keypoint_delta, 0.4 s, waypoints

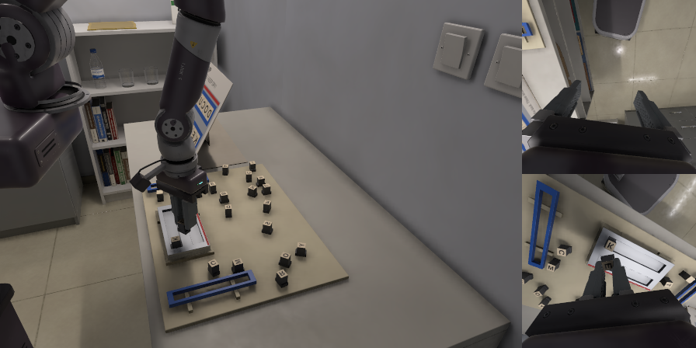R -151 475 606, -1 100 0, -85 0 53, 17. L -555 349 864, 0 100 0, -100 0 -9, 94. Base. Camera 1381, 1 51 86, 100 -2 0

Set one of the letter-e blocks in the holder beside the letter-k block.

R474502510499499526499499473 L500500500500501499500500499 B500500500
